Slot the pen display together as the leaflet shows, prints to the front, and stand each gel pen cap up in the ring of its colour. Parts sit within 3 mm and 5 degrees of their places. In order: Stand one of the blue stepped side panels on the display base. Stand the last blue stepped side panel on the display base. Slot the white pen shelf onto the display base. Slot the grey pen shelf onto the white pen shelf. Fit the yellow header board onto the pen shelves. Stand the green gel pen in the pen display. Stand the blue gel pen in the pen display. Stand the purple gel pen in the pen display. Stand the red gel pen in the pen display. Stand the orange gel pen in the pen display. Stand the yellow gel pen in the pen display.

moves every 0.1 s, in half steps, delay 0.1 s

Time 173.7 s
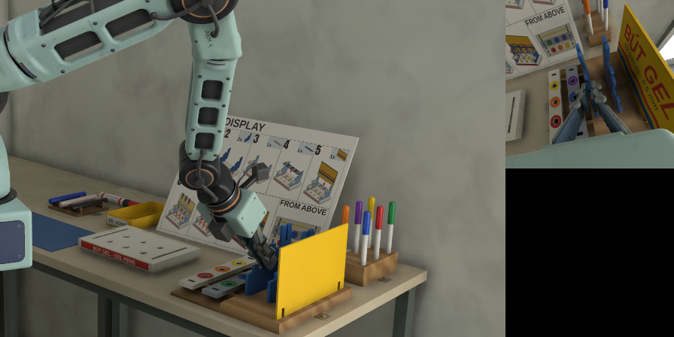C513 R514622612543573553578499437005e484499525

hold
hold
R499480502
R496462505
R478456517
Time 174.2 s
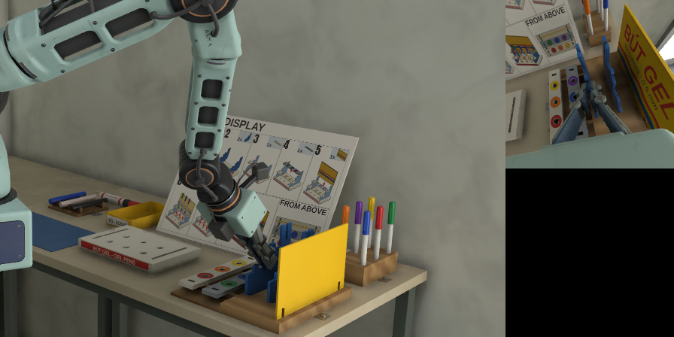C513 R514620612543573553578500437005e482495525

R461464531
R451472540
R445480544
R437486552
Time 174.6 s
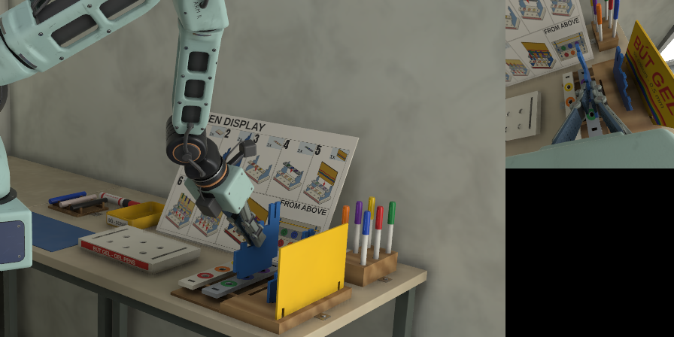C513 R507613617543573553578500437005e479490530

R425490560
R418490566
R418492567
R415496569
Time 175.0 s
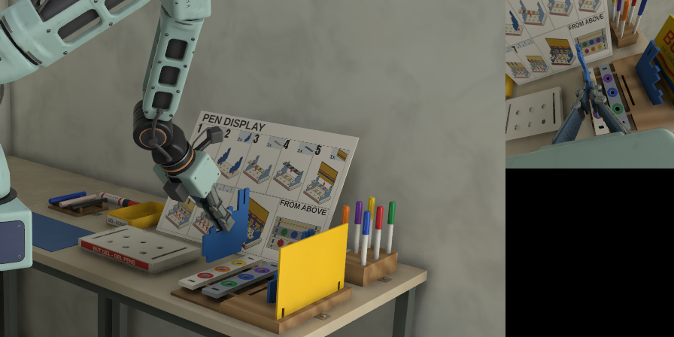C513 R489610632543573553578500437005e475488549

R415498569e473506584
R416498567
R416500567
R416500567
